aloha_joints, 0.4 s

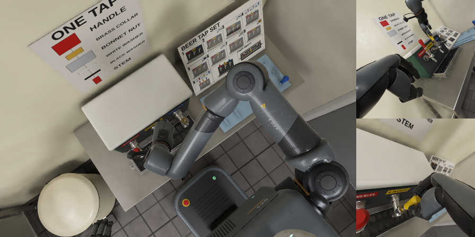R joints 96 28 -109 115 68 -90 161, 466 -4 1057, 1 1 -100, 64 -77 0, 17, tips 17 29 123, 25 63 124, 6 61 124, -13 42 57. L joints -40 41 9 92 -48 58 68, 330 372 977, 37 -39 -84, -60 59 -54, 22, tips 17 -27 123, 25 -66 124, 6 -66 125, -14 -66 121. Torso joints 845. Base. Camera 316 44 2107, 15 -13 -98, -65 -76 0
[-0.692, 0.717, 0.153, 1.611, -0.843, 1.012, 1.191, 0.23, 0.017, -0.027, 0.123, 0.025, -0.066, 0.124, 0.006, -0.066, 0.125, -0.014, -0.066, 0.121, 1.671, 0.493, -1.895, 2.015, 1.192, -1.564, 2.810, 0.17, 0.017, 0.029, 0.123, 0.025, 0.063, 0.124, 0.006, 0.061, 0.124, -0.013, 0.042, 0.057, 0.845, 0.000, 0.000, 0.000]

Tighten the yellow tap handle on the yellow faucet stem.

[-0.694, 0.718, 0.155, 1.617, -0.843, 1.010, 1.195, 0.23, 0.017, -0.027, 0.123, 0.025, -0.066, 0.124, 0.006, -0.066, 0.125, -0.014, -0.066, 0.121, 1.653, 0.440, -1.828, 1.910, 1.365, -1.654, 2.955, 0.23, 0.017, 0.026, 0.124, 0.025, 0.067, 0.124, 0.006, 0.065, 0.124, -0.013, 0.041, 0.057, 0.843, 0.000, 0.000, 0.000]
